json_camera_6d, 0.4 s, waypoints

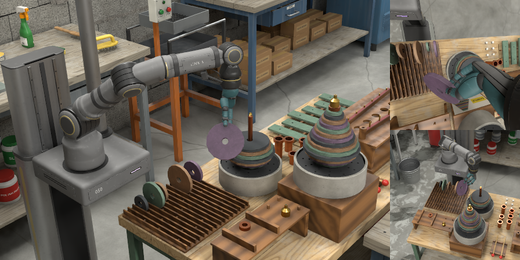R 95 -16 1813, -5 96 -29, 12 29 95, 6, tips 13 27 104, 18 45 105, 3 46 104. Base. Camera 1089, -4 -88 -47
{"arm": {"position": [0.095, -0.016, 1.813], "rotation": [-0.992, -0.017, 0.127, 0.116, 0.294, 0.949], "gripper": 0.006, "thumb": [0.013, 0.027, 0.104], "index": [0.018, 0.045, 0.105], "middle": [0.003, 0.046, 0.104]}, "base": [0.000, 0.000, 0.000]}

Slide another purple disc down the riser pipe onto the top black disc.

{"arm": {"position": [0.119, -0.061, 1.844], "rotation": [-0.979, 0.129, -0.160, -0.036, 0.659, 0.752], "gripper": 0.000, "thumb": [0.015, 0.047, 0.096], "index": [0.017, 0.032, 0.099], "middle": [0.004, 0.039, 0.101]}, "base": [0.000, 0.000, 0.000]}
